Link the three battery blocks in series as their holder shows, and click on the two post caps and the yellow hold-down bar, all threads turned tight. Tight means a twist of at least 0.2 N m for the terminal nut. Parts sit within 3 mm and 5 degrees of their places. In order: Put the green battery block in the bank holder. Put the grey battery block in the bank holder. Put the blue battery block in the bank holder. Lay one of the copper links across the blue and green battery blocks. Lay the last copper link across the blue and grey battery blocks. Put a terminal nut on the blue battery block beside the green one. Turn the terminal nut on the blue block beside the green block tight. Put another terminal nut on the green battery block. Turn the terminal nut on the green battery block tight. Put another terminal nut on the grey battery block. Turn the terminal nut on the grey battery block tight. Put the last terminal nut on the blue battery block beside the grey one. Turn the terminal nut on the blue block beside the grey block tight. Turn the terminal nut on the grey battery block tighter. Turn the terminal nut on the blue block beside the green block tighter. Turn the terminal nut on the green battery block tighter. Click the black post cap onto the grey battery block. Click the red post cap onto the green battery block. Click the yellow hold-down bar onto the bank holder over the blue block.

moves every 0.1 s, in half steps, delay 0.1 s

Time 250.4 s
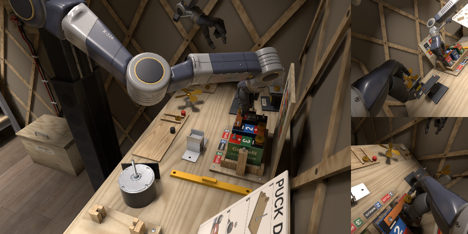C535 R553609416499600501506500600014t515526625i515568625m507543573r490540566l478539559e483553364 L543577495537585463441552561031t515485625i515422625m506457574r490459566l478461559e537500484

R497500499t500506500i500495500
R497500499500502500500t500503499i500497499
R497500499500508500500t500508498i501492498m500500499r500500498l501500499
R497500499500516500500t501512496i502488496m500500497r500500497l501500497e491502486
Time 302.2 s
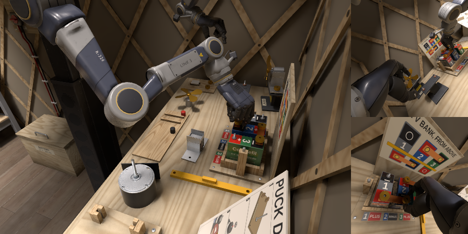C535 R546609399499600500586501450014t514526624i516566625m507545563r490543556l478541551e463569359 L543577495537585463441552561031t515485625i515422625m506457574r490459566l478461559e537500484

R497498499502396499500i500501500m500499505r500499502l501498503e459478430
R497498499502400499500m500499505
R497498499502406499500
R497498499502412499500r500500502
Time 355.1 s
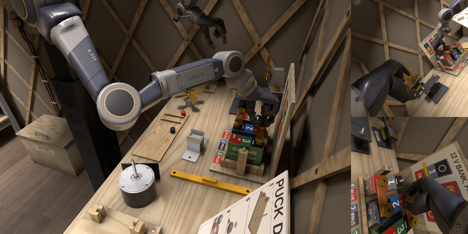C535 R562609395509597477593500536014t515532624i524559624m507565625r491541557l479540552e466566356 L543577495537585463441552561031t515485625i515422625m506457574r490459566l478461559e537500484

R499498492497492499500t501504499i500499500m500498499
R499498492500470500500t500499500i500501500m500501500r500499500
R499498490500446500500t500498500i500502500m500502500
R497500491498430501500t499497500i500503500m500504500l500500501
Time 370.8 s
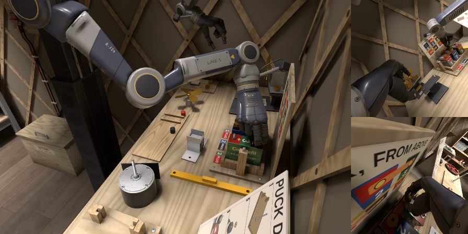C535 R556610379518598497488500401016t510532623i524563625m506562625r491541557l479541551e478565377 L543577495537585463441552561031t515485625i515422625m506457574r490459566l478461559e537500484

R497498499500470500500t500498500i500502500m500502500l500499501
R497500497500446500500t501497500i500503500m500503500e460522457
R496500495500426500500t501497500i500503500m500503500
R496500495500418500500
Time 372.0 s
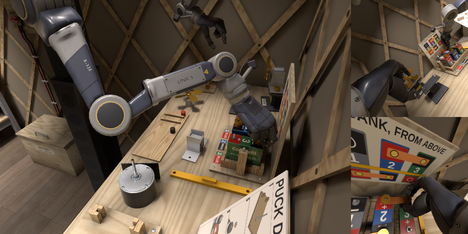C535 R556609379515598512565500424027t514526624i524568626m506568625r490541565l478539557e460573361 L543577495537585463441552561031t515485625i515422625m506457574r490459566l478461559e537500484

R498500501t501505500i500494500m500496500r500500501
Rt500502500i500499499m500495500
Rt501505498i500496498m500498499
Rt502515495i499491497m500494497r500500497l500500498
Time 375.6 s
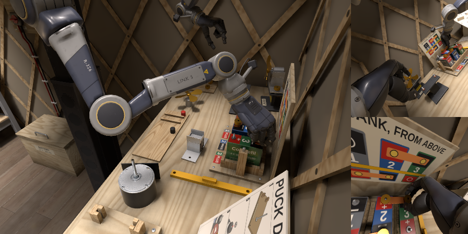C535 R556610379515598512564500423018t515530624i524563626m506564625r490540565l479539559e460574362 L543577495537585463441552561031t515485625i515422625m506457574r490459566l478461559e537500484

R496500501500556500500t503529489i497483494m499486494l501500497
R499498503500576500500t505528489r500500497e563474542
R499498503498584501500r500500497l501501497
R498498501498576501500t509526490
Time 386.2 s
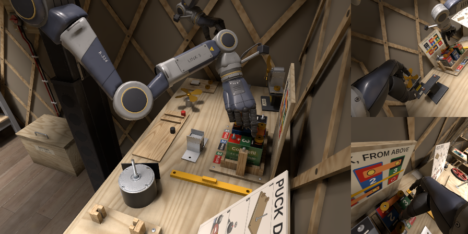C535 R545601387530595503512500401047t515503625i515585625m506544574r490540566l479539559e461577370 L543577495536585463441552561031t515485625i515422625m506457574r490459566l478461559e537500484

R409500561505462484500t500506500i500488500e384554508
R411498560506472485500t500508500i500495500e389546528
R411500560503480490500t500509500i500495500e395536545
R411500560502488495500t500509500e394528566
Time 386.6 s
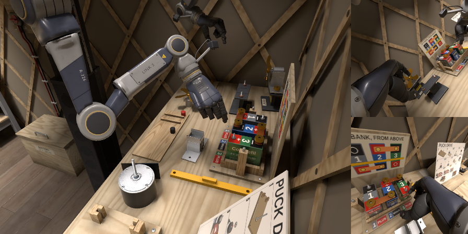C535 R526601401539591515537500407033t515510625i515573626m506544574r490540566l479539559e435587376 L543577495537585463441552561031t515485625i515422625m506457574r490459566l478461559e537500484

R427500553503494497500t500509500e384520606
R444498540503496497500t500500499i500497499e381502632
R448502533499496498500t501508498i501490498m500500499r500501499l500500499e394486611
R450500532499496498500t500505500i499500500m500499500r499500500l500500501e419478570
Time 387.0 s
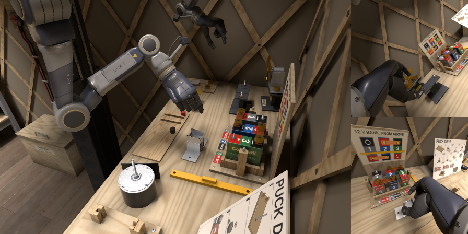C535 R511600412541589519542500409024t515517624i515569625m506544574r490540566l479539559e411588401 L543577495537585463441552561031t515485625i515422625m506457574r490459566l478461559e537500484

R435508544502494499500t501511499i501493499m500500499r500500499l500500499e413470541
R422516550501494497500t500501501i500505501m500500501r500500501l500500501
R425542547501496497500
R439568538501496497500i499505501
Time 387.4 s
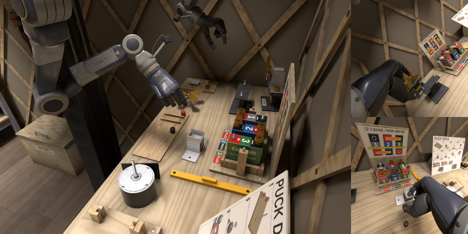C535 R497603422541589521546500411015t516525624i516567625m506543574r490540566l478539559e391580407 L543577495536585463441552561031t515485625i515422625m506457574r490459566l478461559e537500484

R463586521
R486592507
R496574501
R499548498
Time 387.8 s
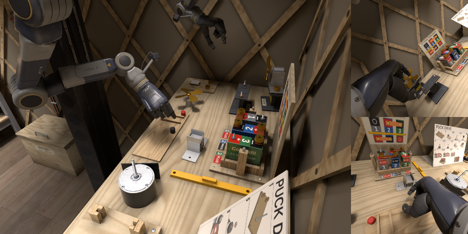C535 R490622426541588522547500412019t515523625i515570626m506543575r490540566l478539560e385577405 L543577495537585463441552561031t515485625i515422625m506457574r490459566l478461559e537500484

R497524499
hold
hold
hold
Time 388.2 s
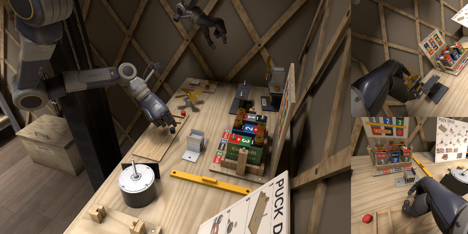C535 R490627426541588522547500412019t515523625i515570626m506543575r490540566l478539560e386578404 L543577495537585463441552561031t515485625i515422625m506457574r490459566l478461559e537500484

R499510498
R499520498
R497526497
R497528497
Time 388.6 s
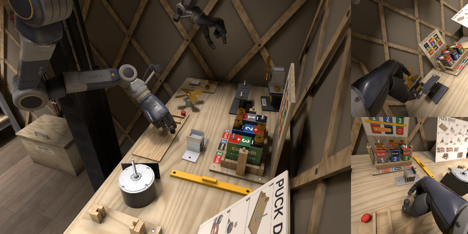C535 R491630426541588522547500412019t515523625i515570626m506543575r490540566l478539560e386578404 L543577495537585463441552561031t515485625i515422625m506457574r490459566l478461559e537500484

R497526499
R499522498
R499512498
hold
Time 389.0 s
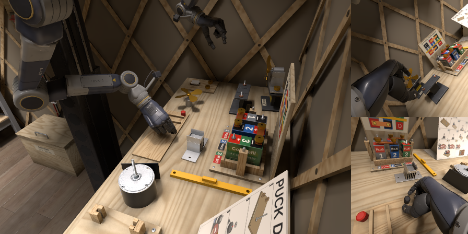C535 R491635426541588522547500412019t515523625i515570626m506543575r490540566l478539560e387579404 L543577495537585463441552561031t515485625i515422625m506457574r490459566l478461559e537500484

hold
Rt500507500i500495500
Ri500494500
Rt500507500i500494500
Rt499506500i500494500
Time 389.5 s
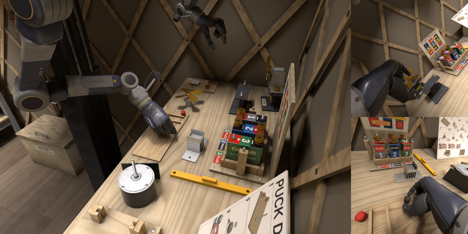C535 R491635426541588522547500412010t515529625i515565626m506543575r490540566l478539560e387578404 L543577495537585463441552561031t515485625i515422625m506457574r490459566l478461559e537500484

Rt500505500i501494500
Rt500502499i500497499
Rt501507497i501493497m500500499r500500499l501500499
Rt501513496i501488496m500500497r500500497l501500497
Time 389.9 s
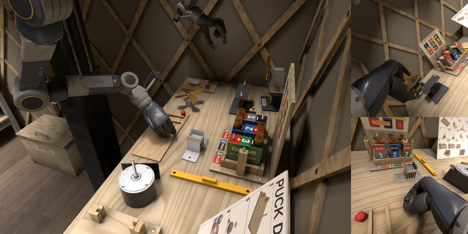C535 R491635426541588522547500412007t515531625i515563626m506544575r490540566l478539560e387578404 L543577495537585463441552561031t515485625i515422625m506457574r490459566l478461559e537500484

Rt501516495i502486495
Rm500500497r500500497l501500497
Rm500500497r500500497l501500498
Rm500500497r500500497l500500498
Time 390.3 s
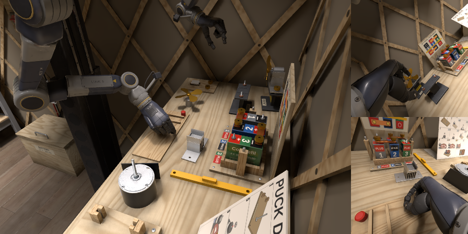C535 R491635426541588522547500412005t515532624i515562625m506544571r490540562l479539556e387578404 L543577495537585463441552561031t515485625i515422625m506457574r490459566l478461559e537500484

Rm500500497r500500497l500500498
R497496499
R497476499t502514496m500500497r500501497l500501498
R497452499
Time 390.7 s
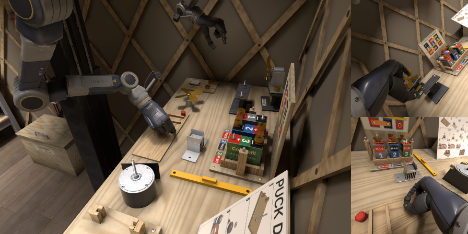C535 R491633426541588522547500412005t515532624i515562625m507544567r491540559l479540554e386578404 L543577495537585463441552561031t515485625i515422625m506457574r490459566l478461559e537500484

R498424501m500500497l500501498
R497402499m500500497r499501498
R502390495500496500500
R512392485500492500500
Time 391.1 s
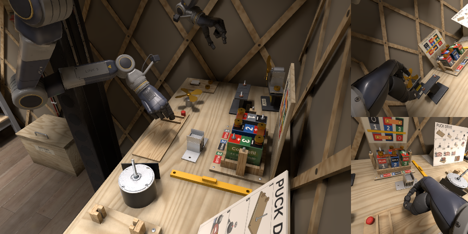C535 R491613426541589522548500412005t515532624i515561625m507544564r490541557l479541552e385577405 L543577495537585463441552561031t515485625i515422625m506457574r490459566l478461559e537500484

R533414461500482500500m500501499r500502499l500501499
R555440439500470500500
R571466425499462498500
R579488422499462498500
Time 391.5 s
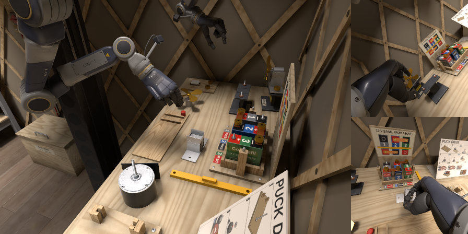C535 R502599414535589530565500424006t515532624i515561625m507545563r490543556l478542551e394582404 L543577495537585463441552561031t515485625i515422625m506457574r490459566l478461559e537500484

R588496430501468497500
R596498441499476498500
R603500460
R605500474500500500500
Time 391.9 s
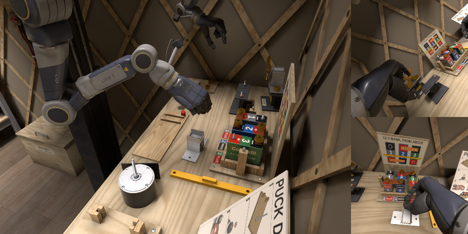C535 R523598401530588536577499437006t515532624i515561625m507545563r490543556l478542551e417589394 L543577495537585463441552561031t515485625i515422625m506457574r490459566l478461559e537500484

R609500490500510500500
R608500507500520500500
R605500523500528500500
R603500534499536498500
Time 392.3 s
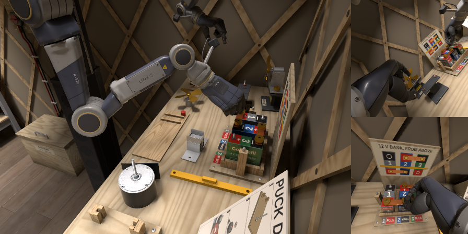C535 R548598402534589532568500427006t515532624i515561625m507545563r490543556l478542551e444586382 L543577495537585463441552561031t515485625i515422625m506457574r490459566l478461559e537500484

R600504538499538498500
R591508536499534498500
R557520523499524498500
R522532509500512500500
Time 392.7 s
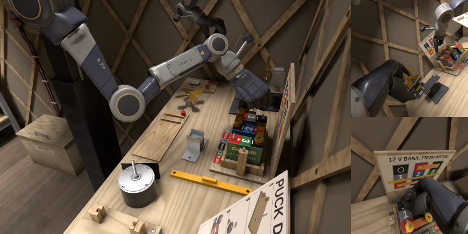C535 R568601408541589522549499413006t516532624i515561625m507545563r490543556l478542551e466577385 L543577495536585463441552561031t515485625i515422625m506457574r490459566l478461559e537500484

R503524501
hold
hold
hold
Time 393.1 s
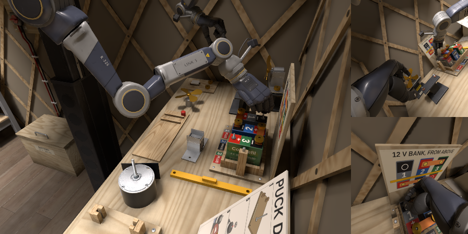C535 R568604409541589522547500412006t516532624i515561625m507545563r490543556l478542551e466577386 L542577495537585463441552561031t515485625i515422625m506457574r490459566l478461559e537500484

R496506499
R495512498
R495514498
R495512498
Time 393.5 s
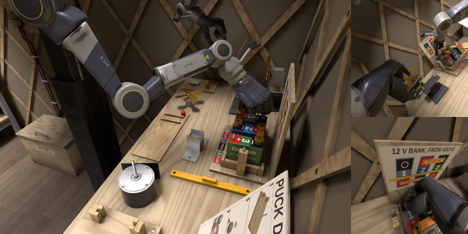C535 R568606409541589522547500412006t516532624i515561625m507545563r490543556l478542551e465578386 L543577495537585463441552561031t515485625i515422625m506457574r490459566l478461559e537500484

hold
R497502499
hold
hold
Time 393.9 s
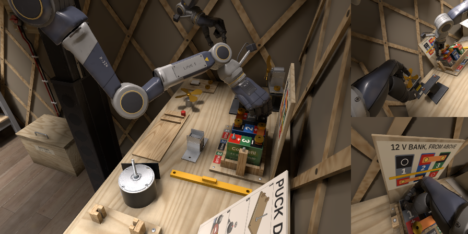C535 R568607409541589522547500412006t516532624i515561625m507545563r490543556l478542551e465578386 L543577495537585463441552561031t515485625i515422625m506457574r490459566l478461559e537500484

hold
hold
hold
R497496499
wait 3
R497506497t502525490i504477491m500500501r500500501l500500501
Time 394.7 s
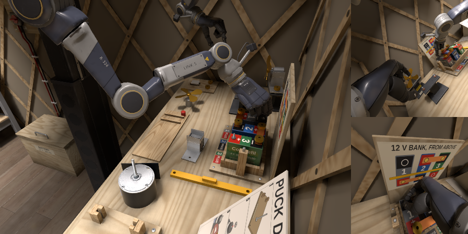C535 R568607409541589522547499412006t516532624i515561625m507545563r490543556l478542551e465578386 L543577495537585463441552561031t515485625i515422625m506457574r490459566l478461559e537500484

R497512497t504537481i507466482
R497516499t505539479i508463479
R497514499
R497514499i508462479m500500499r500500499l501500499
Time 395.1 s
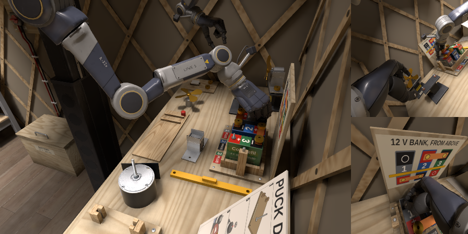C535 R568610409541588522548499412004t516534624i515562625m507545564r490543557l478542552e464578386 L543577495537585463441552561031t515485625i515422625m506457574r490459566l478461559e537500484

R497518497
R497522497t504537480
R497526497
hold
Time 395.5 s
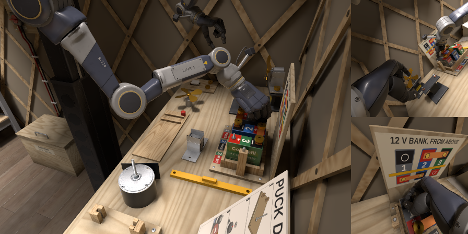C535 R568610409543588522548498412004t516534624i516561625m507545563r490543556l478542551e464578386 L542577495537585463441552561031t515485625i515422625m506457574r490459566l478461559e537500484

R497524497
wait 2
R497518497
R497510497
R499504496
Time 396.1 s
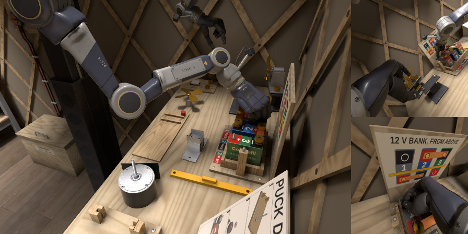C535 R568610409542588521548499412004t516534624i516561625m507545563r490543556l478542551e464578386 L543577495537585463441552561031t515485625i515422625m506457574r490459566l478461559e537500484

R497498497
R497492497
R497488497
hold
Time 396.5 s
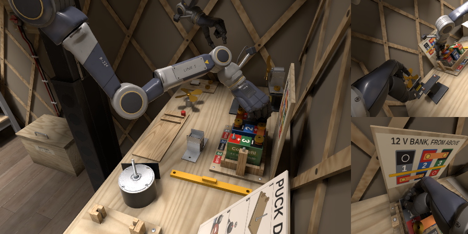C535 R568610409541589521547499412004t516534624i516561625m507545563r490543556l478542551e464578386 L543577495536585463441552561031t515485625i515422625m506457574r490459566l478461559e537500484

hold
Rt504530487i506470486
Rt501511497i502489497
Rt500499500i500501500
Rt500498500i500502500
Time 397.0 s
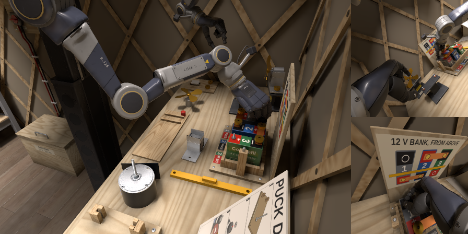C535 R568610408541589521547499412007t516532624i516562625m507545563r490543556l478542551e464578386 L543577495537585463441552561031t515485625i515422625m506457574r490459566l478461559e537500484

Rt500498499i500503499
Rt500497499i500504499
Rt500492500i500508500m500499505r500498504l500499504
Rt500493501i500505501m500499506r500499504l500499503
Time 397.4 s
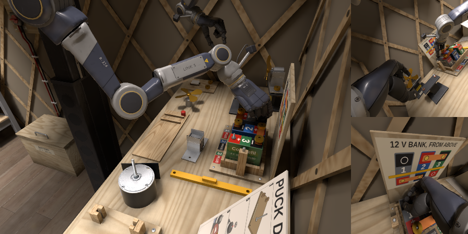C535 R568609408541589522547499412014t515527624i515568625m507544564r490542557l478541552e464578386 L543577495537585463441552561031t515485625i515422625m506457574r490459566l478461559e537500484

Rt500496501m500500506r500498507l500498505
Rm499500506l500500503
R496494501m499500505r500500503l500500503
R492480503500498500500m500500502r500500502l500500502
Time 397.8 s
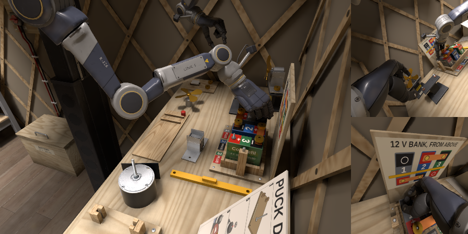C535 R568608408541589522547499412019t515523625i516570625m506544572r490540563l478540557e464578386 L543577495537585463441552561031t515485625i515422625m506457574r490459566l478461559e537500484

R484466508499494503500m500500502r500500502
R458470525496486508500i499500500l500500501
R433482544491476511500r500500501l501500501e479512495
R418490556490468514500e473516495
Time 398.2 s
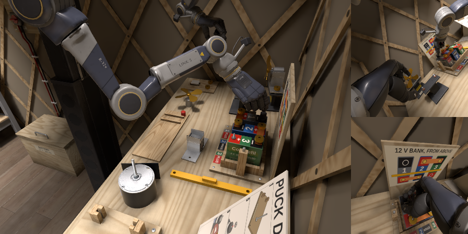C535 R559603414534591523557499418019t515523625i515570626m506544574r490540565l478540558e462580386 L543577495536585463441552561031t515485625i515422625m506457574r490459566l478461559e537500484

R414496557488466515500e470516500
R412500558487468513500l500499501
R413500560487468513500
R413500560486466513500
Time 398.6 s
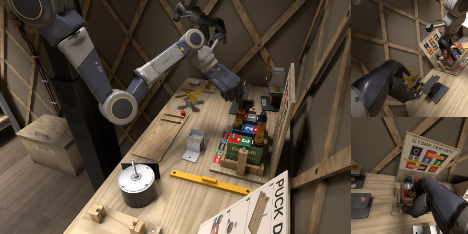C535 R540602428519596520576499435019t515523625i515570626m506544574r490540566l479539559e455583386 L543577495537585463441552561031t515485625i515422625m506457574r490459566l478461559e537500484

R413500560485466512500
R413500560484466510500
R413500562484468510500
R413502560484468510500e499500509
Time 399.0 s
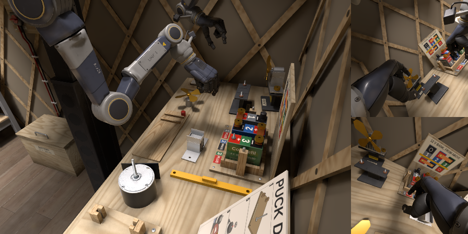C535 R521603441507599512590499456019t515523625i515570626m506544574r490540566l479539559e451585389 L543577495537585463441552561031t515485625i515422625m506457574r490459566l478461559e537500484

R415508559484468508500e499500509
R423534552485472505500e488504508
R437560543489476504500
R460580526494486502500
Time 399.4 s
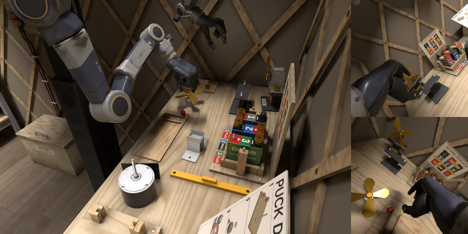C535 R504610453501600501597499477019t515523625i515570626m506544574r490540566l479539559e448586390 L543577495537585463441552561031t515485625i515422625m506457574r490459566l478461559e537500484

R482588510498494501500
R494572500
R497548499500500500500
R499524498
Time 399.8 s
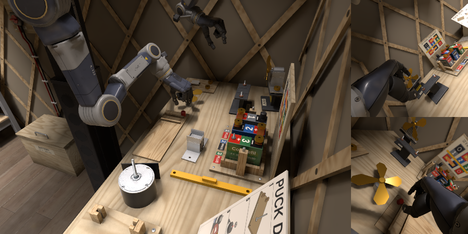C535 R502626454501600500598499479019t515523625i515570626m506544574r490540566l479539559e441588389 L543577495537585463441552561031t515485625i515422625m506457574r490459566l478461559e537500484

hold
R497498499
hold
R497500499
R498514501
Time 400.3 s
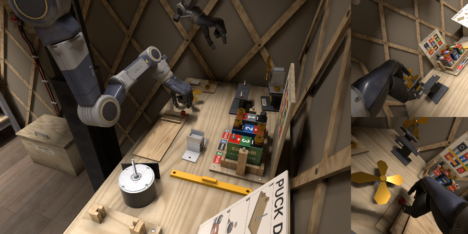C535 R502627454501600500598499479019t515523625i515570626m506544574r490540566l479539559e441588389 L543577495537585463441552561031t515485625i515422625m506457574r490459566l478461559e537500484

R500530500
R500536500
R497532499
R497518499
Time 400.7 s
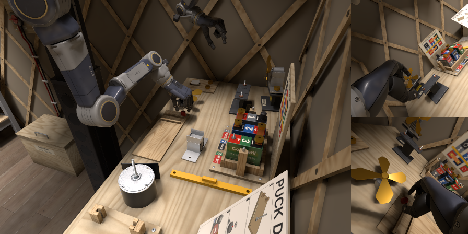C535 R502633454500600500598500479019t515523625i515570626m506544574r490540566l479539559e440588389 L543577495537585463441552561031t515485625i515422625m506457574r490459566l478461559e537500484

hold
hold
hold
Rt500506500i500494500
hold
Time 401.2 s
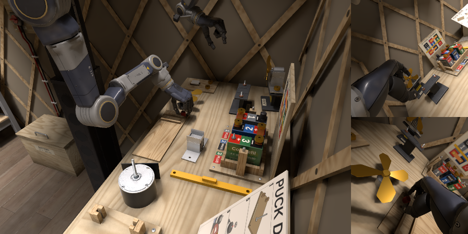C535 R502635454501600500598499479017t515524625i515569626m506544574r490540566l479539559e440588389 L543577495537585463441552561031t515485625i515422625m506457574r490459566l478461559e537500484

Rt500506500i500494500
Rt500505500i501494500
Rt500504500i501494500
Rt500505500i501494500
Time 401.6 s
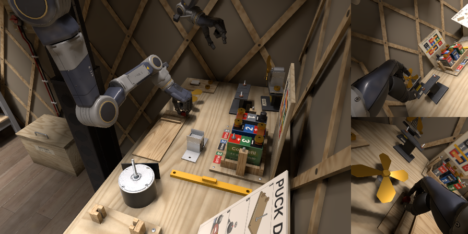C535 R502635454501600500598499479008t515530625i516563626m506544574r490540566l479539559e440588389 L543577495537585463441552561031t515485625i515422625m506457574r490459566l478461559e537500484

Rt500505498i500494498
Rt501511496i501490496m500500497r500500498l500501498
Rt501515495i502486495r500500497l501500497
Rm500500497l501501497
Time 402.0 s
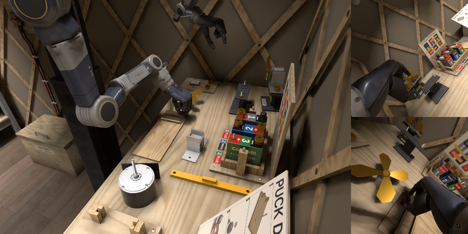C535 R502635454501600500598499479006t515531624i515561625m506544572r490540564l479539558e440588389 L543577495537585463441552561031t515485625i515422625m506457574r490459566l478461559e537500484

Ri502486495m500500497r500500497l501501498
Rm500500497r500500497l500500498
Rm500500497l500500498
Rm500500497r500500497l500500498
